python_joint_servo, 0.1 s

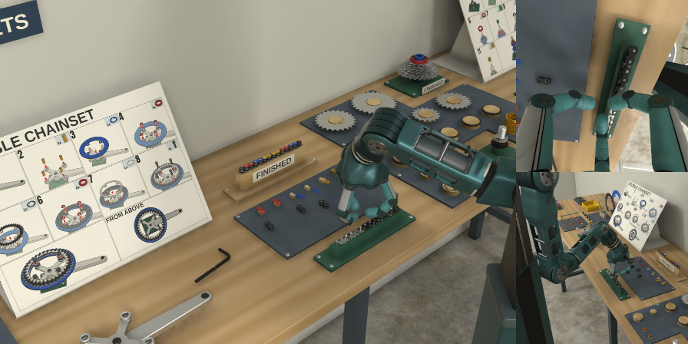R joints -72 -5 113 -28 -80 -135, 228 281 39, 0 0 -100, -91 -42 0, 22, tips 0 -20 136, 17 10 136, -17 10 136. Torso joints 795. Base. Camera -808 364 843, 82 9 -56, 9 -100 -3
arm.servo_j([-1.250, -0.085, 1.976, -0.496, -1.392, -2.362])
arm.gripper.move(0.022)
arm.move_thumb(0.000, -0.020, 0.136)
arm.move_index(0.017, 0.010, 0.136)
arm.move_middle(-0.017, 0.010, 0.136)
torso.move(0.795)
base.move(0.000, 0.000, 0.000)

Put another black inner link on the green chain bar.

arm.servo_j([-1.245, 0.077, 1.783, -0.649, -1.578, -2.019])
arm.move_index(0.016, 0.009, 0.136)
base.move(0.000, 0.000, -0.001)
